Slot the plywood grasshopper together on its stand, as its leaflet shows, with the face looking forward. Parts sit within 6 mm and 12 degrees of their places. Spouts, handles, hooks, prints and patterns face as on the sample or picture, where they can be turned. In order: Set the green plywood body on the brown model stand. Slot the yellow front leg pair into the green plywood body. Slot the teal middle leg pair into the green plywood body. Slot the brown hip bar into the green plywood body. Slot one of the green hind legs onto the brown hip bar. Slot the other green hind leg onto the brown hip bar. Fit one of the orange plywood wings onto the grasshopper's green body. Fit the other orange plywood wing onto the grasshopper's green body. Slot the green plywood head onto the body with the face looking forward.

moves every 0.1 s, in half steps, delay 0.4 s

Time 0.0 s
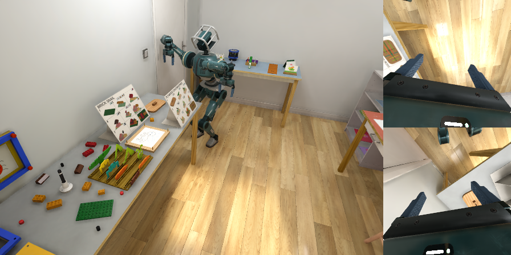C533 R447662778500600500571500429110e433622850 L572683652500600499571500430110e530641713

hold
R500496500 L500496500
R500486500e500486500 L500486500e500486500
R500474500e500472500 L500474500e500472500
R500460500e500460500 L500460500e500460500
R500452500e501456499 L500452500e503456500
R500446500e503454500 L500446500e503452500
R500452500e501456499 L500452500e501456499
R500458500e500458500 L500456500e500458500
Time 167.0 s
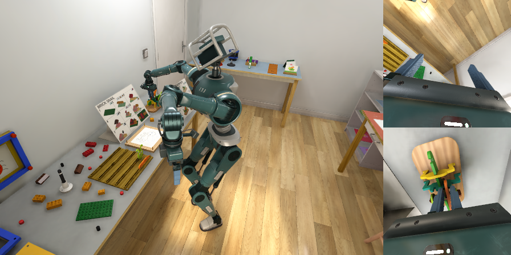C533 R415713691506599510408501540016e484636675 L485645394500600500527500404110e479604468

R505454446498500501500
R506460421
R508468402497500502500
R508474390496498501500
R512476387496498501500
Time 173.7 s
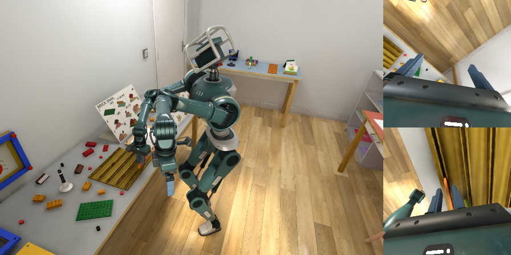C533 R430727491497599490406500534024e439654569 L481645383500600500527500404110e475604457

hold
hold
hold
hold
hold
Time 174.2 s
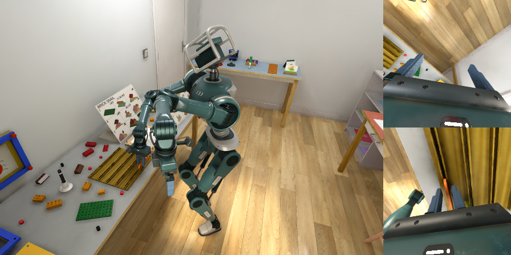C533 R430728491497599490406500534020e439655569 L481645383500600500527500404110e475604457

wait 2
R500494500
R500484500
R500470500
R500454500
R498436501
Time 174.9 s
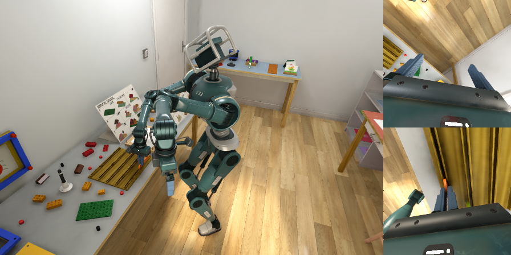C533 R430728491497599490406500534005e439655569 L481645383500600500527500404110e475604457

R500422503
R501414512502500499500
R501414524
R498422544503500498500
R496434565506502498500
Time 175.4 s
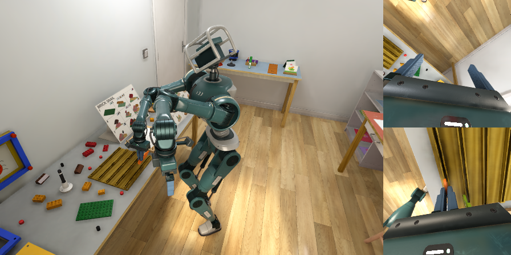C533 R430717491496599490406500534005e438650570 L481645383500600500527500404110e475604457

R497448587508502497500
R497462601509500496500
R496472610509500496500
R495476615509500496500
R496478617511500495500
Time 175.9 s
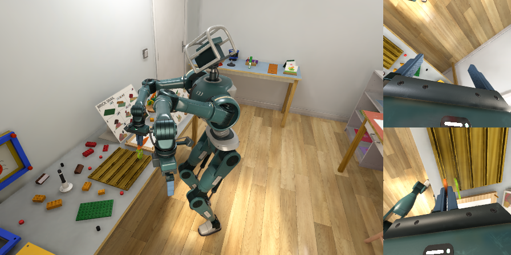C533 R429697502497600493406500534005e434640579 L481645383500600500527500404110e475604457

R496480617511500495500
R495480615509502496500
R495480615509502496500
R495480615510500497500
R495478615512500496500e537482584
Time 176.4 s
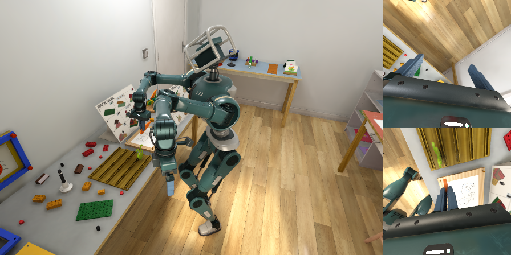C533 R428690531501600501406501535005e433635603 L481645383500600500527500404110e475604457

R495478615511500495500
R497478614509502496500
R496480617509502496500
R496482617509500496500
R495488615509500496500
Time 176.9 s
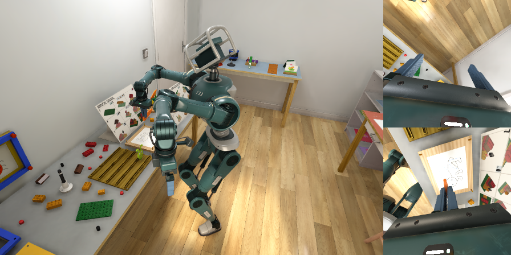C533 R427684561504600509407500535005e441631627 L481645383500600500527500404110e475604457

R495492615510500497500
R496496617512502496500
R496498617511502495500
R496500617509500496500
R495500618509500496500
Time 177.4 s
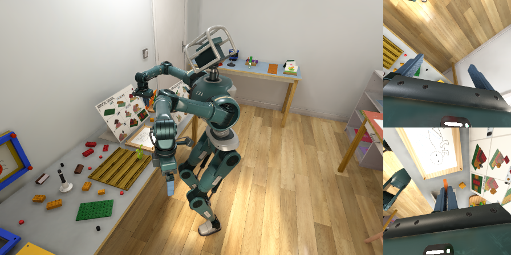C533 R426680591508598516407501536005e455631647 L481645383500600500527500404110e475604457

R495500618510500497500
R496502617510502497500
R496502617510502497500
R496500617509500496500
R495500615509500496500
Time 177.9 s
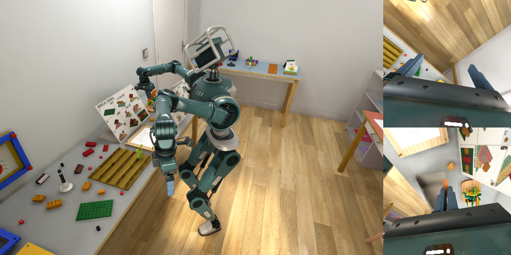C533 R425679621512596524407502537005e471632660 L481645383500600500527500404110e475604457

R495500615510500497500
R495500615510500497500
R496500612509500496500
R496500602509500496500
R496500585508500497500
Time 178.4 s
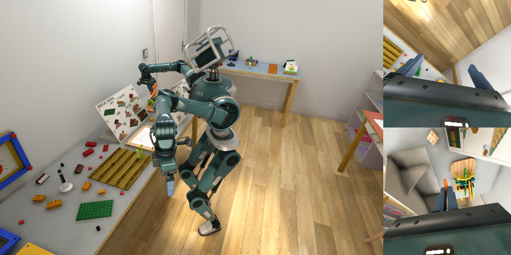C533 R424680652515594532408502538005e483633665 L481645383500600500527500404110e475604457

R496500562507500500500
R497500540
R499500518
R499500506
hold
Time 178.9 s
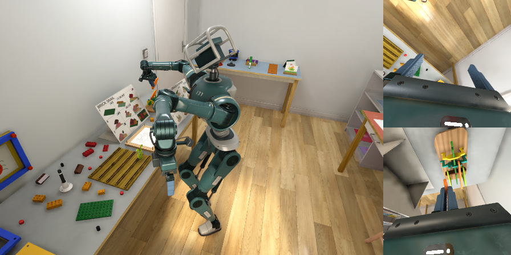C533 R423680678519591538408503538005e487633667 L481645383500600500527500404110e475604457

hold
R500508503
R499518506
R500536510
R498548514
R499558518
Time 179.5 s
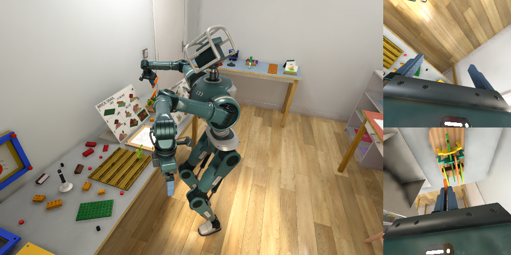C533 R423680682518590540408502538005e488633667 L481645383500600500527500404110e475604457

R497562520
R497562520
R497558517
R498550511
R499538506
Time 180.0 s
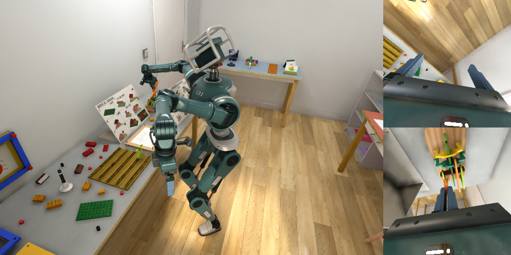C533 R422691685518590539408502538005e487634667 L481645383500600500527500404110e475604457

R500524503
R500512500
R500506500
R500502500
R500500500500502500500
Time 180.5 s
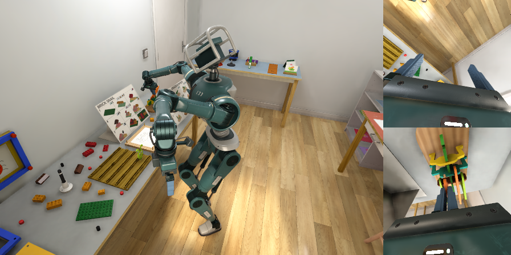C533 R422704689518590539408502538005e485635666 L481645383500600500527500404110e475604457

hold
hold
hold
R500502497
R502506496
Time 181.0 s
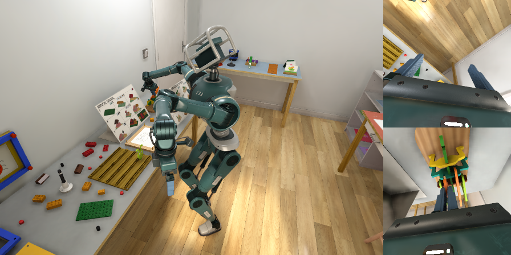C533 R422705689518590539408502539005e485635666 L481645383500600500527500404110e475604457

R502510496
R503512498
R503514498
R503512498
R502508499
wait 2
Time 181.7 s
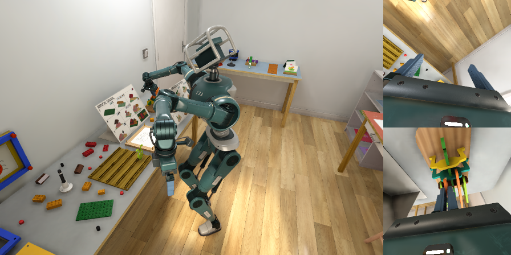C533 R422707688518590539408502539005e485635666 L481645383500600500527500404110e475604457

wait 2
R499502498501504502500
R499504498501508502500
R500508497502510503500
R500512500501508504500
R500516500501506504500
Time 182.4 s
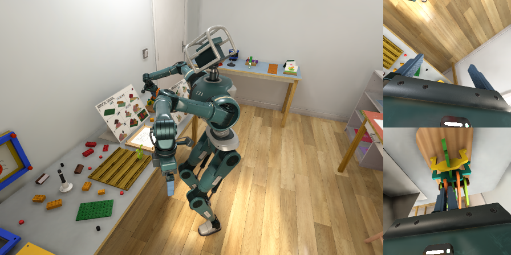C533 R423708688518590539408502539005e484635666 L481645383500600500527500404110e475604457

R500518500
R500518500500502500500
hold
hold
hold
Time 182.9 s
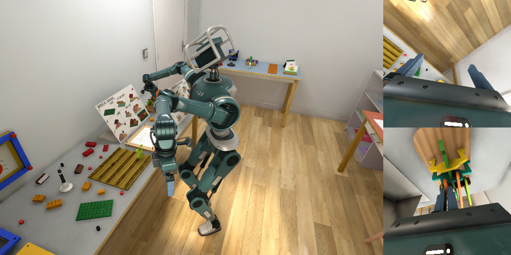C533 R423710687519590540411498546005e484636665 L481645383499600500527500404110e475604457

R500510500500500500500
R497512500
R496514498503502500500
R495516496504502502500
R496516495
R498518497500500500500
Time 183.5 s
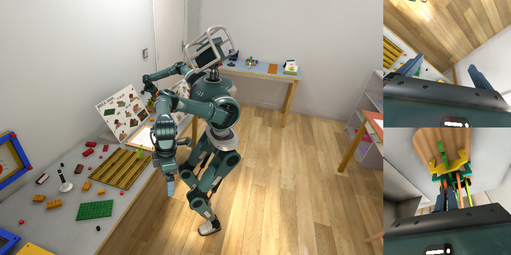C533 R423711687519590540411498546005e483636665 L481645383499600500527500404110e475604457

hold
hold
hold
hold
R498512497500500500500
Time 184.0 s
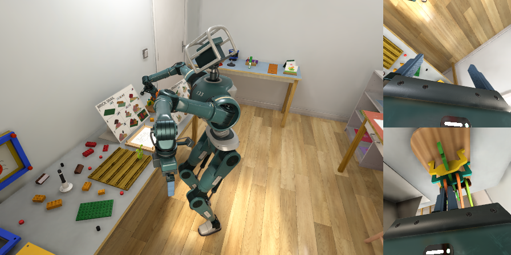C533 R423712687520588543412496548005e482636665 L481645383499600500527500404110e475604457

R496514498
R497518500500500497500
R497522500500502497500
R497524500
R498530501
R498532501
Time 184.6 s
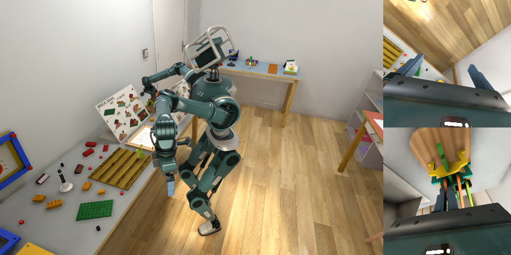C533 R423713687520588544412496548005e481637664 L481645383499600500527500404110e475604457

R498534501
hold
hold
R500530503494496499500
R498526504492492499500
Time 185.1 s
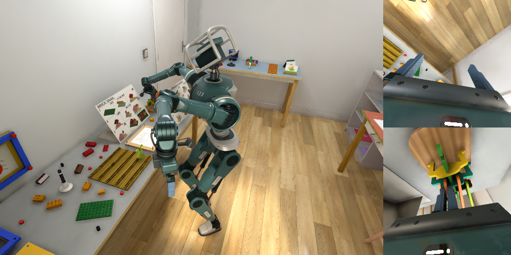C533 R422713687522586545413496549005e480637664 L481646382499600500527500404110e475604457

R499518506486488498500
R500508507486486498500
R499504506486488498500
R501500504490492497511
hold
hold
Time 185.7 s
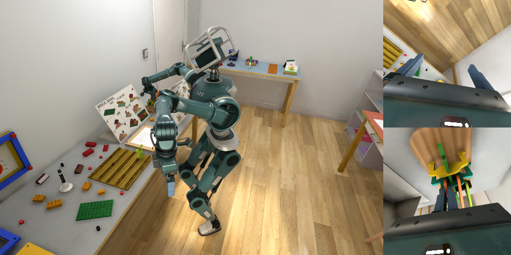C533 R422713687520588543411499545005e481637664 L481646383499600500527500404110e475604457

hold
hold
hold
hold
hold
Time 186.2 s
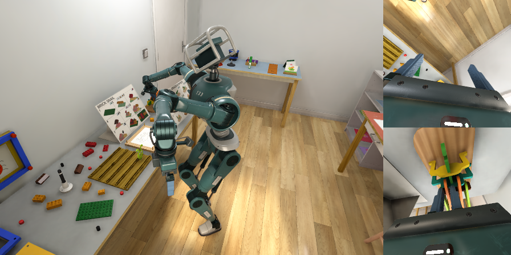C533 R422713688519590539409502540016e482637665 L481645383500600500527500404110e475604457

R500502503
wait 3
R501496502
R501488502
R499474496
R501462487498498501508
R500454470
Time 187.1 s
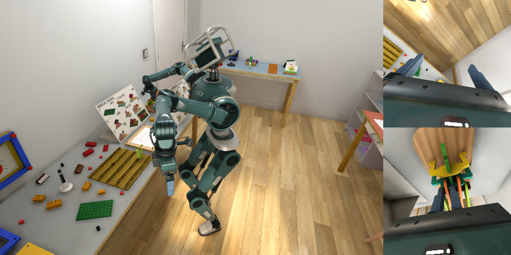C533 R422713688519590539409502540016e482636665 L481645383500600500527500404110e475604457

R500454450497500502500
R499462421494500502500
R499470401492498503500
R498478390492498503500
R500480386492498503500
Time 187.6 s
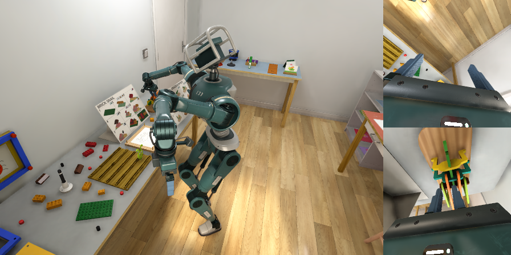C533 R423705685519590538408502540024e485635666 L481645383500600500527500404110e475604457

R499482384491498502500
R498482382490498503500
R498482382491498504500
R499482384491498504500e460500482
R501482383491498502500e453498477 Le500496500
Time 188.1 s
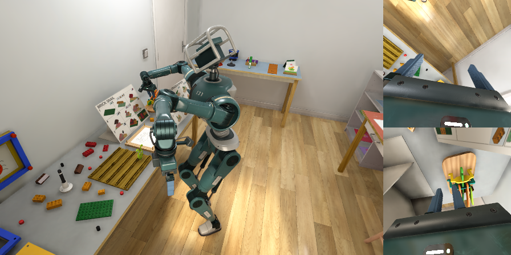C533 R422698660515593534408501538024e485635666 L481645383500600500527500404110e475604457

R498482382490498503500e447498475
R498484382491498504500
R499488384491498504500
R499496384492498503500
R499506384491498502500
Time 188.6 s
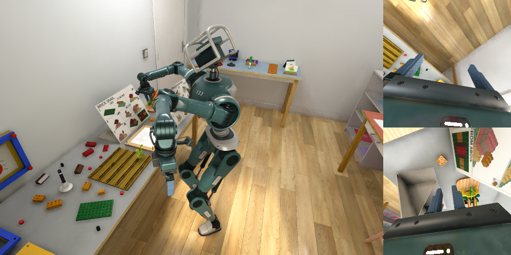C533 R422692630512596526407501536024e475635662 L481645383500600500527500404110e474603457

R499514384490498503500
R501520383491498504500e440506442
R499522384491498504500
R498522382491498504500
R499524384490498503500
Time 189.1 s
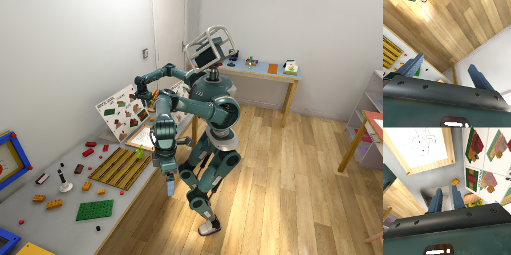C533 R422690599508598520406501534024e460636651 L481645383500600500527500404110e475603457

R499526384491498504500
R499524384491498504500
R499522384491498504500
R499522384490498503500
R499522387490498503500
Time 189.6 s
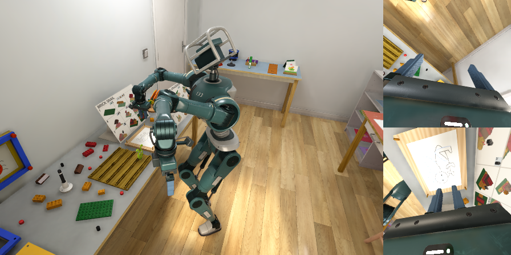C533 R422696569505599512405501533024e444639633 L481645383500600500527500404110e475604457

R499520397492498503500
R499518411494498505500
R500514436
R500508460496500501500
R499502481
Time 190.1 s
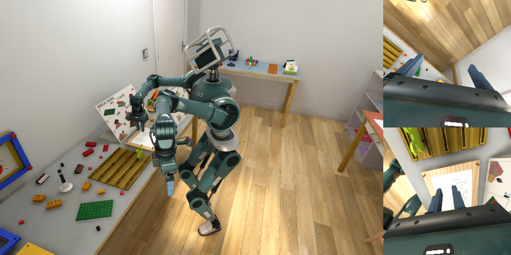C533 R422702539502600504405501531024e435645611 L481645383500600500527500404110e475604457

hold
R500500500
hold
R502500499
R503500490
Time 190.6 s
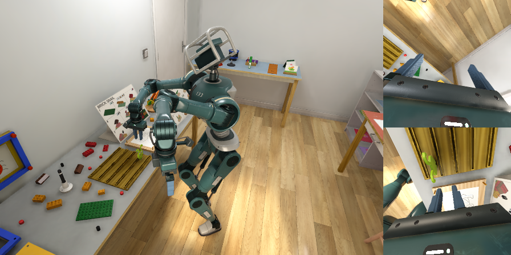C533 R422705524500600500405500530024e434647598 L481645383500600500527500404110e475604457

R505502476
R509504458
R513508446500500503500
R513516446
R511528455
R506544471
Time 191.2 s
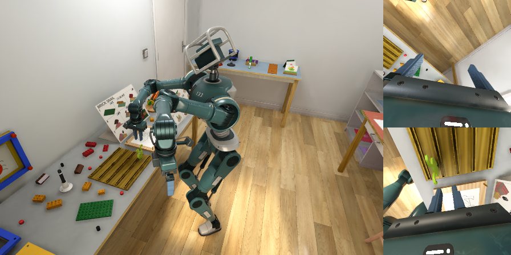C533 R422705521500600500405500530024e434647596 L481645383500600500527500404110e475604457

R502558486
R500560497
R500556500
R500544500
R500532500
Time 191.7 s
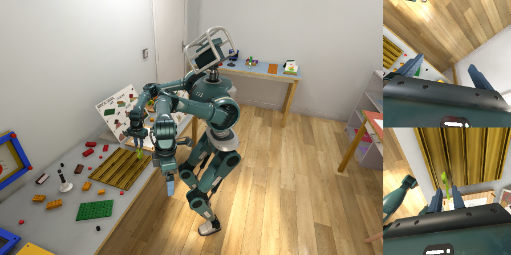C533 R425711509499600500405499530024e435650584 L481645383500600500527500404110e475604457

R500520500
R500512500
hold
hold
R500500500500500500476
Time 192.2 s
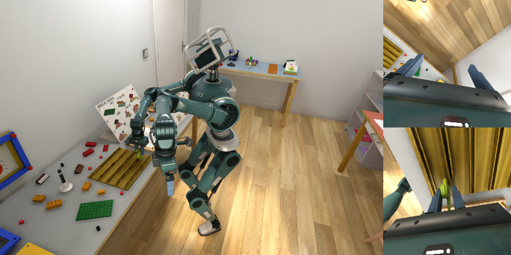C533 R425724509499600500405499530024e436656583 L481645383500600500527500404110e475604457

hold
hold
hold
hold
hold
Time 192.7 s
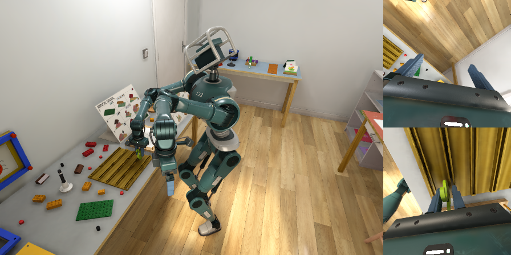C533 R425725509499600500405499530019e437657583 L481645383500600500527500404110e475604457

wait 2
R500494500
R500486500
R498470501
R500456503
R499442506500502500500
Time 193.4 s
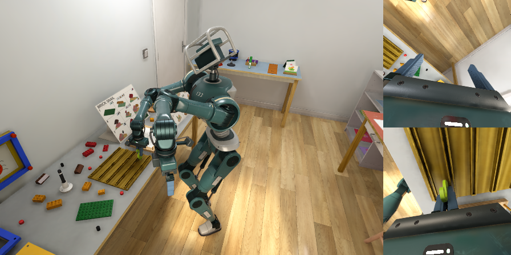C533 R425725509499600500405499530005e437657583 L481645383500600500527500404110e475604457

R499434513502504499500
R496436532502510499500
R496446555500516500500
R495462578500524500500
R494476596499528498500
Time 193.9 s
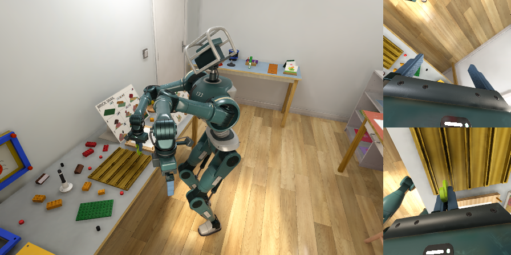C533 R425715510499600500405499531005e435653584 L481645383500600500527500404110e475604457

R492482608499532498500
R491484613502534499500
R493486612502534499500
R492486610502532499500
R492484610500532500500
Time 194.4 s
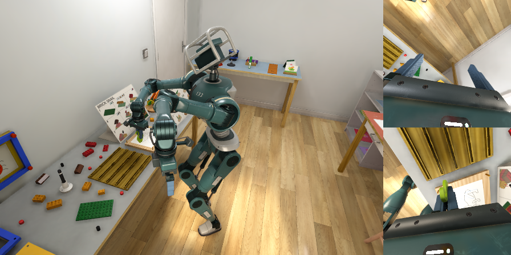C533 R424704528499600499412499548005e434647600 L481645383500600500527500404110e475604457

R493484612500534500500
R491486613502534499500
R491486613502534499500
R493486612500534500500
R492484610500534500500
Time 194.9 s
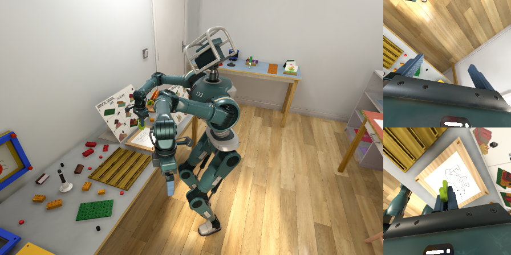C533 R422700557499600500431500572005e442645627 L481645383500600500527500404110e475604457

R492484610499532498500
R491484613500532500500
R491484613500534500500
R493486612502534499500
R490486612502534499500
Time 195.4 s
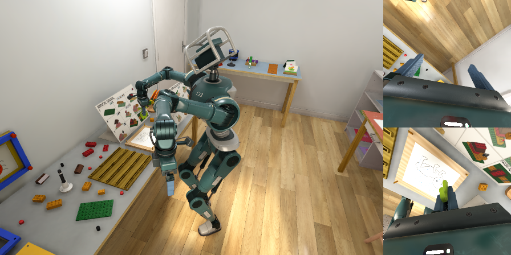C533 R419696586500600500456500590005e458641649 L481645383500600500527500404110e475604457

R490484612500532500500
R493484612500534500500
R493484612500534500500
R492486610500534500500
R492486610500532500500
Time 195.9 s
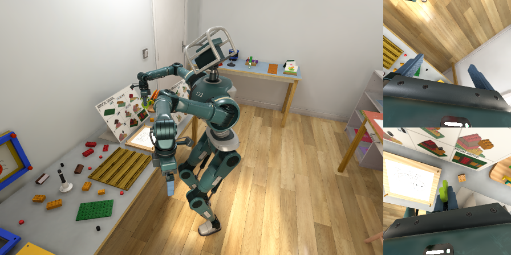C533 R417692616500600499485500599005e475637662 L481645383500600500527500404110e475604457

R490484612500532500500
R491484609501532502500
R492486598501530502500
R496490582502524499500
R497492560502518499500
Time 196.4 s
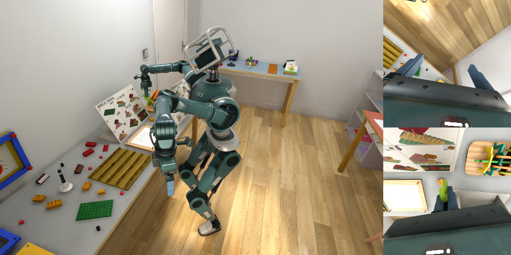C533 R415688645500600499515501599005e487634666 L481645383500600500527500404110e475604457

R496496538500512500500
R497498517
hold
R500500500
hold
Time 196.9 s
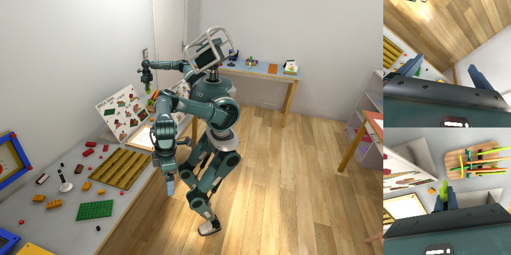C533 R413685666500600499537501593005e489633667 L481645383500600500527500404110e475604457

hold
R500510503
R499522508
R498538514
R496552518500502500500
R497562520
R498564521
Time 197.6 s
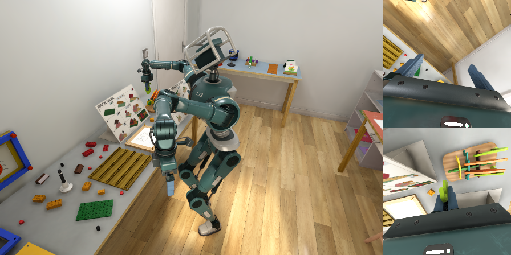C533 R413686668499600499538501593005e489633667 L481645383500600500527500404110e475604457

R499554518
R498542511
R500528503
R500516500
hold
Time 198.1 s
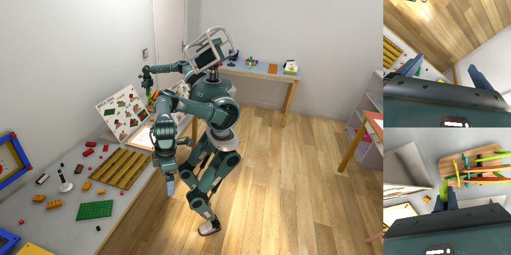C533 R413700673500600499539501592005e487634667 L481645383500600500527500404110e475604457

hold
R500500500
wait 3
R500502500502500499500
R499506498
R500508497
R502510499
